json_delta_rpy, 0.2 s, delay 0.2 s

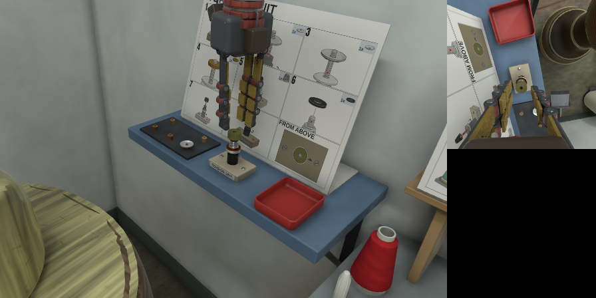R 512 -8 118, 1 0 -100, -91 40 0, 36. Base. Camera -24 -294 409, 74 43 -51, 52 -85 5

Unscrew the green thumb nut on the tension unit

{"arm": {"position": {"x": -0.8, "y": 0.0, "z": -8.0}, "rotation": {"roll": 0.2, "pitch": 0.3, "yaw": -16.5}}}
